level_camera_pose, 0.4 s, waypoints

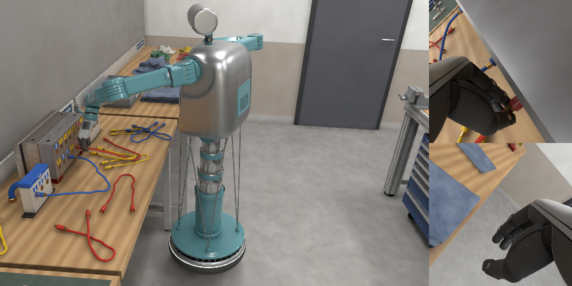R -23 680 2355, 0 100 0, 7 0 100, 28, tips 15 26 124, 21 68 126, 4 68 125. L -576 841 1562, -8 98 16, 6 -16 99, 5, tips 15 -33 124, 21 -53 126, 4 -52 125. Base. Camera 919, 2 45 89, 100 -4 0
R494670839500600500507500600028t500500500i500500500m500500500 L356710640492598516506484599005t500500500i500500500m500500500 B500500500

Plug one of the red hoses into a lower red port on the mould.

R494670839500600500507500600027i500500499 L353709641492598517506484598000t506460481i496530484m501514493
